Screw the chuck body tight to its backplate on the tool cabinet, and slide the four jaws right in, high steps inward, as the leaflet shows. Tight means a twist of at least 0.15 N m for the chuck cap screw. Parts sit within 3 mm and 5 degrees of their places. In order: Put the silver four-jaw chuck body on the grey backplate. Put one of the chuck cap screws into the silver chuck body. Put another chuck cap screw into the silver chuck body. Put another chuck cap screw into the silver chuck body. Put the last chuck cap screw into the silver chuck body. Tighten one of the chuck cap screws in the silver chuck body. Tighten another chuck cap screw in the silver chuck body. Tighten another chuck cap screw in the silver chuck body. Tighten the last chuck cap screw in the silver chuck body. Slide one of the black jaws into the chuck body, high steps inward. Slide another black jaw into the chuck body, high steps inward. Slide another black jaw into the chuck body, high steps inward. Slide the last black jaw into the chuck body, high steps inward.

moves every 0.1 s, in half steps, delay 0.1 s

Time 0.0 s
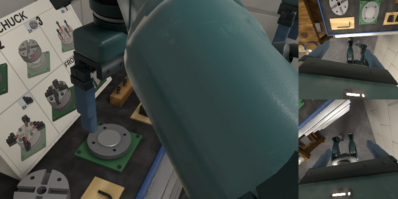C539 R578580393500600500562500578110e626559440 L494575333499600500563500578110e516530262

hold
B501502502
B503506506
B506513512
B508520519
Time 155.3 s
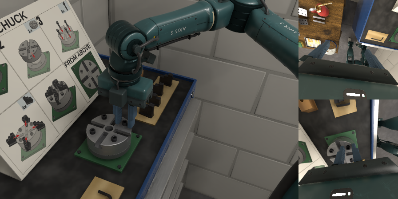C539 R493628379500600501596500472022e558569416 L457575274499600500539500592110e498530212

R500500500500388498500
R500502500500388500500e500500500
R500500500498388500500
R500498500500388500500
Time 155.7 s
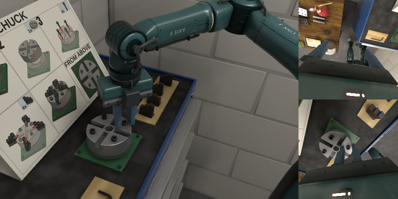C539 R493628379500600501585500552022e558570416 L457575274499600500539500592110e498530212

R500500500500388500500
R500500500500388500500
R500500502500388500500e500500500
R500500500500388500500
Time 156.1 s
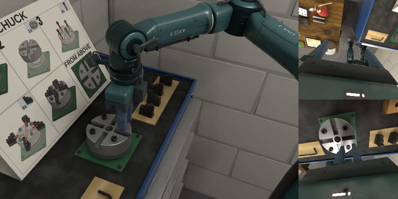C539 R493628379500600500519500598022e558572417 L457575274499600500539500592110e498530211

R500500500500412500500
R500500500500456500500
R500500500
hold
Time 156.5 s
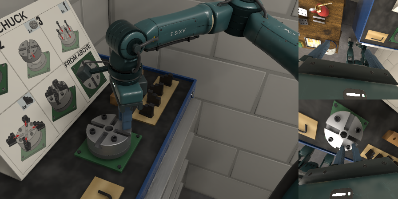C539 R493628379500600500469500595022e559572417 L457575274499600500539500592110e498530211

hold
R500500500500500500478
hold
hold
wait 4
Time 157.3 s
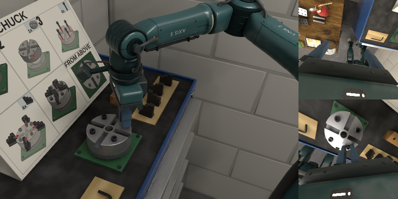C539 R493628379500600500469500595013e559572417 L457575274499600500539500592110e498530211

hold
R500500498500524500500
R500500498500568500500
R500500498500602500500e498492498
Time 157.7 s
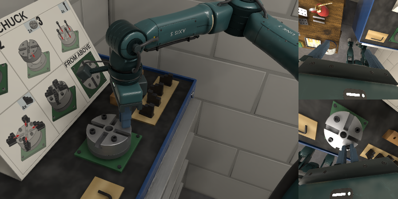C539 R493628379500600500476500597012e559572417 L457575274499600500539500592110e498530211

R500500500500612500500
R500500500500612500500
R500500500500610500500
R500500500500612500500
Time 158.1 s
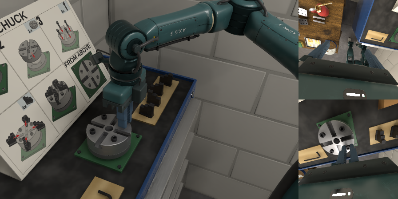C539 R493628379500600501551499586012e558571417 L457575274499600500539500592110e498529211

R500500500500612500500e500488498
R500500500500614500500
R500500500500612500500
R500500500500610500500
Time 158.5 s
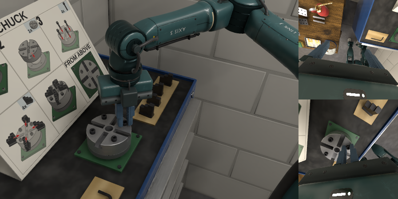C539 R493628379500600501598500520012e558570416 L457575274499600500539500592110e498530211

R502500500500612500500
R502500500500612500500
R502500500500612500500e502490500
R502500500500612500500
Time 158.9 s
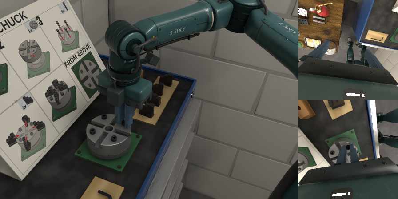C539 R493628379500600501581500442012e558569416 L457575274499600500539500592110e498530211

R502500500500612500500
R502500500500612500500
R502500500500612500500
R502500500500612500500e500490498
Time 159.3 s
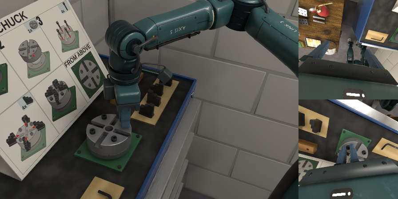C539 R493628379500600500512500401012e558568416 L457575274499600500539500592110e498529211

R502500498500614500500
R502500498500614500500
R502500498500610498500
R502500498500610498500
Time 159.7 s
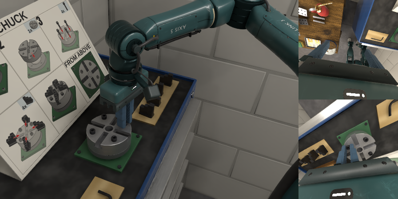C539 R493628379500600501434500425012e559566416 L457575274499600500539500592110e498530211

R502500498500612500500e500490498
R502500498500612500500
R502500498500612500500
R502500498500612500500
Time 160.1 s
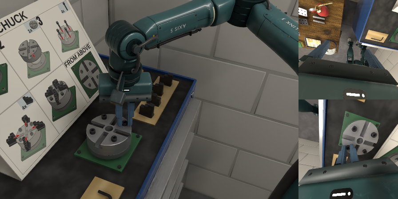C539 R493628379500600501400500498012e558565416 L457575274499600500539500592110e498529211

R502500498500612500500e498490496
R500500498500588500514
R500500498500544500510
hold
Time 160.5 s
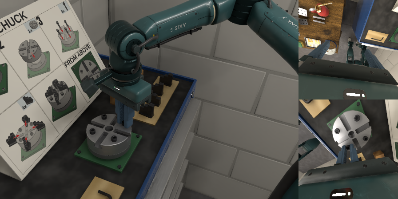C539 R493628379500600501426500567013e558563415 L457575274499600500539500592110e498530211

hold
R500500500500474500500
R500500500500430500500
R500500500500398500500
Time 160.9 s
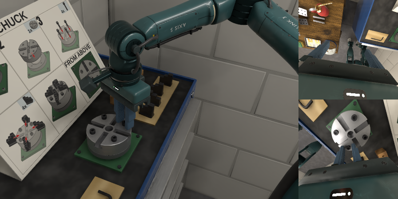C539 R493628379500600501425500566022e558564415 L457575274499600500539500592110e498530211

R500500500500390500500e502502502
R500500500500388500500
R500500500500388500500
R500500502500388500500
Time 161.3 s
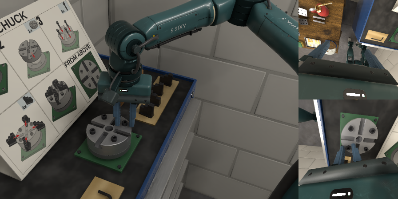C539 R493628379500600501400500494022e558565416 L457575274499600500539500592110e498529211

R500500502500388500500
R500500500500390500500e500502500
R500500498500388500500
R500500498500388500500
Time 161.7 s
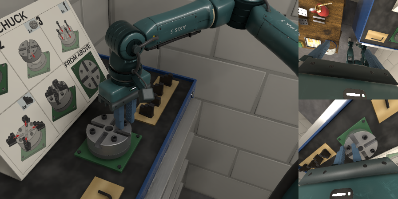C539 R494628379500600501437501422022e558567416 L457575274499600500539500592110e498530211

R500500500500388500500
R500500502500390500500
R500500502500388500500e502502502
R500500500500388498500
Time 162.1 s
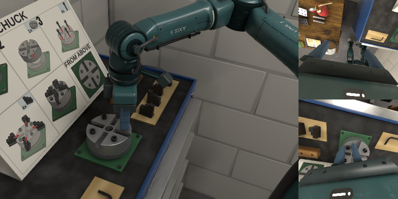C539 R493628379500600501515501401022e558568416 L457575274499600500539500592110e498530212

R500500500500388498500
R500500500500388500500
R500500500498388500500
R500498500498388500500e500500500
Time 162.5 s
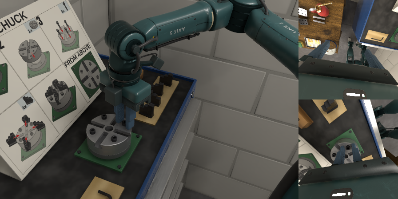C539 R493628379501600501583500444022e558569416 L457575274499600500539500592110e498530211

R500500500500390500500
R500500500500388500500
R500500500500388500500
R500500502500388500500
